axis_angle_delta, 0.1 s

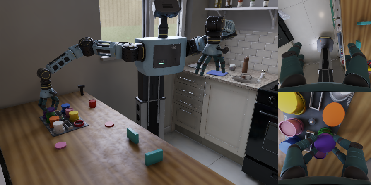R -50 -725 94, 1 1 -100, 51 -86 0, 37, tips 20 -25 130, 19 28 131, -19 28 131, -19 -25 131. L 484 18 379, 0 0 -100, 0 -100 0, 112, tips 19 66 131, 19 -66 131, -19 -66 131, -19 66 131. Base. Camera 1267 -704 648, -86 38 -35, 40 91 0

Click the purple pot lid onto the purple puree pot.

right position: -5.4 -1.4 0.0; rotation: -0.19 0.38 -0.90 1.7; gripper: 2.2; thumb: -0.1 3.0 -1.5; index: 0.0 -4.9 -3.0; middle: 0.0 -4.9 -3.0; ring: 0.0 4.8 -3.0
left position: 0.0 0.0 0.0
